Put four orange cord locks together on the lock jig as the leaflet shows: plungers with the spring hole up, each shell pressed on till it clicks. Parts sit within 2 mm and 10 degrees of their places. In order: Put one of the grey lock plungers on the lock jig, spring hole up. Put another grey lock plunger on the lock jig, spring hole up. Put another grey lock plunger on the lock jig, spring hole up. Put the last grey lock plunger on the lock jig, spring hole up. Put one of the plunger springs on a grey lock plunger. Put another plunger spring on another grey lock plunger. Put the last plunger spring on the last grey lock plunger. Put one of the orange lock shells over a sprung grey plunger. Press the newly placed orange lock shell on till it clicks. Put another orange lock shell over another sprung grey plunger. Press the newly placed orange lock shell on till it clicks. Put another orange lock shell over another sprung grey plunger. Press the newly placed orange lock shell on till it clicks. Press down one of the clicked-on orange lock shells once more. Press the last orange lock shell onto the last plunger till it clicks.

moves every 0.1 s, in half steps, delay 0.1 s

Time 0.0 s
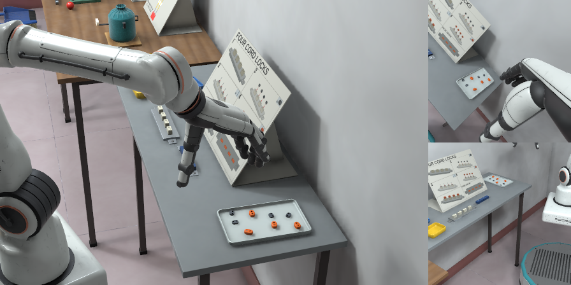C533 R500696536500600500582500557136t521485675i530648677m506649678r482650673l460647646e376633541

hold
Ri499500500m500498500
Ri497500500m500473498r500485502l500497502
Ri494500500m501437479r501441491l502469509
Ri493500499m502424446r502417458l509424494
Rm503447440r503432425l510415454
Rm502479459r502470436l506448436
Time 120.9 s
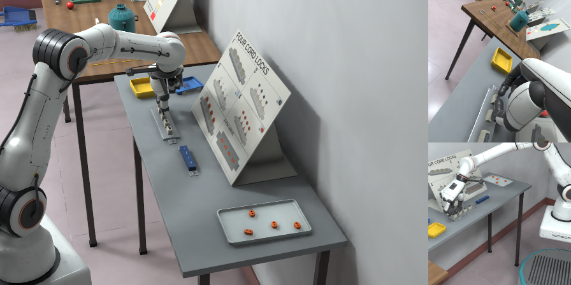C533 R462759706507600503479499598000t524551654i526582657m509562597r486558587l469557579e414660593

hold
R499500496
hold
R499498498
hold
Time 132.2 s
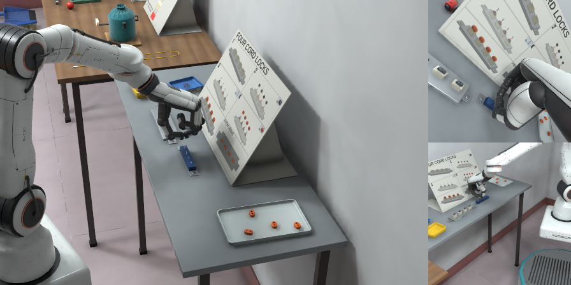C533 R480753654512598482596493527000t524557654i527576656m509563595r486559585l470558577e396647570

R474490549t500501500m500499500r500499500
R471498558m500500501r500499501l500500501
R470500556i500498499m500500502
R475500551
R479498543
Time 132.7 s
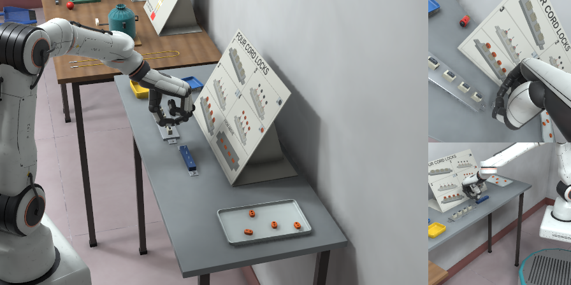C533 R473752669513597481596493527000t524557654i526576656m509562596r486559585l469558577e397650579

R482500534
R485502526
R492502515
R497504505
hold
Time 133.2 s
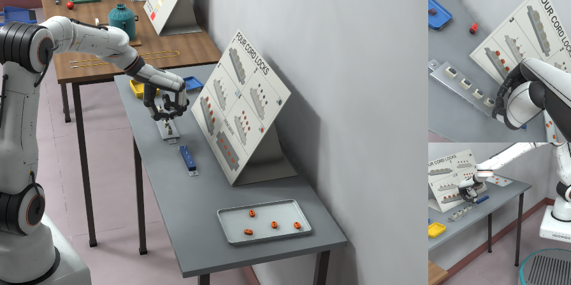C533 R469753675512597481596493527000t524557654i526576656m509562596r486559585l469558577e398652584

hold
hold
R500488494r500500501l501499501
R504480486t500499500i500501500m500500503r500500503l501499502
R515478463t500496500i499504500m500499507r500501504
R528486440t500494500i499506500m500500508r500501505l500499502
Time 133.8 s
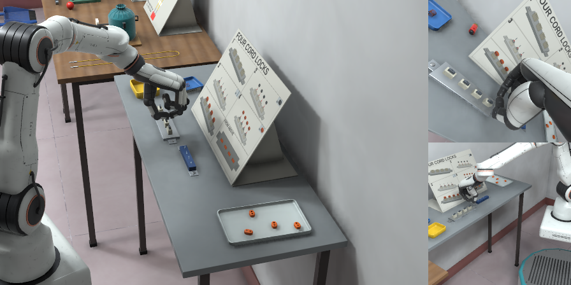C533 R470750673512598482596493527000t524557654i526577656m509562598r486558587l470557579e397650580

R540494417m500499505r500500503l500500502
R543504408m499500503r500500503l500500502
R535520423r500499502l501500502
R526534445l500500502
R513536470r500499501l500500502
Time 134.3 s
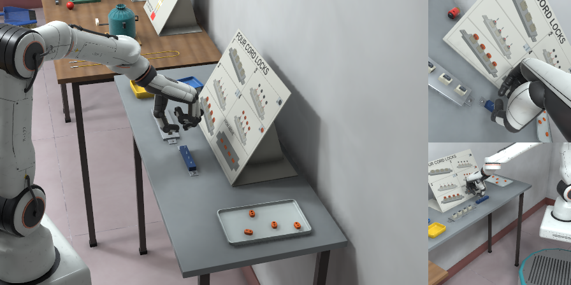C533 R480752653512598482596493527000t524551654i526582656m509561605r486558593l470556582e396647569

R503528489r500499501l500500502
R497514499
Ri501500500l501499501
hold
hold
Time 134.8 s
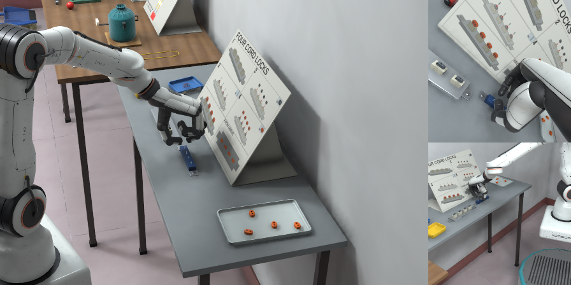C533 R481757651512598482596493527000t524551654i526582656m509561605r486557594l470555584e396648570

R500504500
R499512503i499500500
R499516503502502499500
R500514500
R499510498
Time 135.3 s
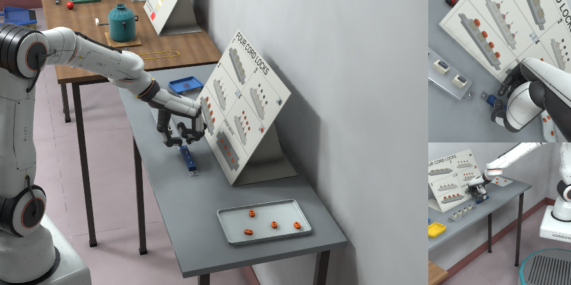C533 R481760652512598482596493526000t524551654i526582656m508561605r486557594l470555585e397648572

R499504498
hold
R501500497
hold
hold
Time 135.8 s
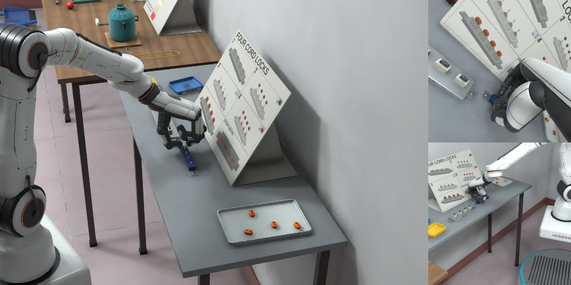C533 R481761652512598482596493526000t524551654i526582656m508561605r486557594l470555585e398648572

Rt500503500i501498500
Rt500505500i501495500
hold
Rt500504500i500495500
Rt500503500i500495500
